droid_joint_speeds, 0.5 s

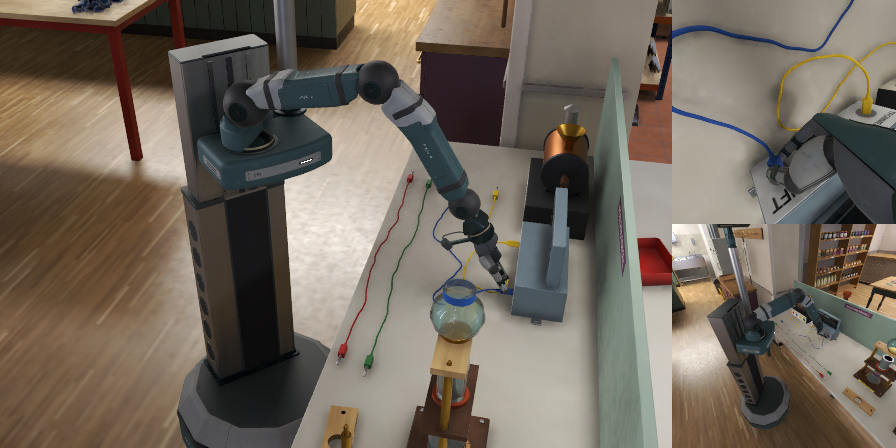R joints -42 68 80 0 -113, 581 418 823, 83 0 -56, -45 58 -67, 3, tips 18 33 124, 17 57 125, 7 45 62. Torso joints 732. Base. Camera 1658 -652 1970, -73 41 -54, 50 87 -2

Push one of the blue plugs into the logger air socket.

[0.00, -0.04, 0.10, -0.07, 0.00, 1.00, -0.006, -0.050, 0.025, -0.011, 0.047, 0.030, 0.000, 0.000, 0.000, 0.000, 0.000, 0.000, -0.002]
